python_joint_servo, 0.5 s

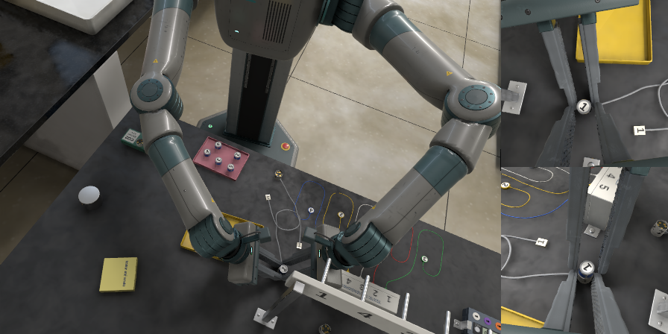R joints 77 -6 -82 39 -70 65 116, 722 214 18, -11 64 -76, 99 16 0, 21. L joints 103 38 -124 78 -54 54 122, 719 240 36, 5 -37 -93, -99 -15 0, 27. Torso joints 646. Base. Camera 981 108 874, -53 -3 -85, -24 96 12
right.servo_j([1.346, -0.101, -1.430, 0.683, -1.216, 1.131, 2.019])
right.gripper.move(0.021)
left.servo_j([1.793, 0.662, -2.165, 1.359, -0.935, 0.935, 2.131])
left.gripper.move(0.027)
torso.move(0.646)
base.move(0.000, 0.000, 0.000)

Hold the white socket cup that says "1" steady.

right.servo_j([1.357, -0.088, -1.430, 0.704, -1.215, 1.136, 2.033])
right.gripper.move(0.038)
left.servo_j([1.810, 0.665, -2.166, 1.367, -0.935, 0.947, 2.141])
